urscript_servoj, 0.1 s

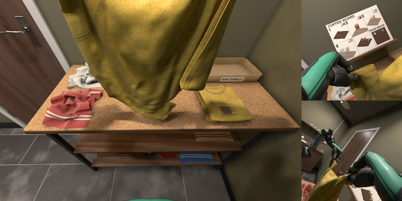R joints 77 39 -9 103 114 -75 -14, 436 -122 1311, 17 74 -66, 15 64 75, 0, tips 14 41 124, 21 50 126, 5 51 126, -12 47 121, -27 49 109. L joints 92 47 -27 118 70 -100 57, 468 152 1254, 29 -35 -89, -95 3 -32, 0, tips 16 -38 125, 21 -51 126, 8 -49 127, -12 -47 122, -28 -48 109. Torso joints 209. Base. Head 0 38. Camera 158 0 1256, 68 0 -74, 0 -100 0
servoj([1.3435, 0.6864, -0.1556, 1.7941, 1.9890, -1.3172, -0.2470]) # right
rq_move(255) # right
set_thumb([0.014, 0.041, 0.124]) # right
set_index([0.021, 0.050, 0.126]) # right
set_middle([0.005, 0.051, 0.126]) # right
set_ring([-0.012, 0.047, 0.121]) # right
set_little([-0.027, 0.049, 0.109]) # right
servoj([1.6087, 0.8143, -0.4657, 2.0660, 1.2235, -1.7436, 0.9879]) # left
rq_move(255) # left
set_thumb([0.016, -0.038, 0.125]) # left
set_index([0.021, -0.051, 0.126]) # left
set_middle([0.008, -0.049, 0.127]) # left
set_ring([-0.012, -0.047, 0.122]) # left
set_little([-0.028, -0.048, 0.109]) # left
set_torso([0.209])
set_base([0.000, 0.000, 0.0000])
set_head([-0.0003, 0.6614])

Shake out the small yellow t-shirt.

servoj([1.2667, 0.7457, -0.1090, 1.8559, 1.9678, -1.2949, -0.2354]) # right
set_thumb([0.020, 0.075, 0.107]) # right
set_index([0.019, 0.030, 0.116]) # right
set_middle([0.005, 0.040, 0.120]) # right
set_ring([-0.012, 0.047, 0.122]) # right
set_little([-0.027, 0.050, 0.109]) # right
servoj([1.8206, 0.7945, -0.6089, 2.0249, 1.2100, -1.8133, 0.9644]) # left
set_thumb([0.019, -0.075, 0.106]) # left
set_index([0.019, -0.031, 0.116]) # left
set_middle([0.005, -0.037, 0.120]) # left
set_ring([-0.012, -0.048, 0.122]) # left
set_base([0.000, 0.000, 0.0002])
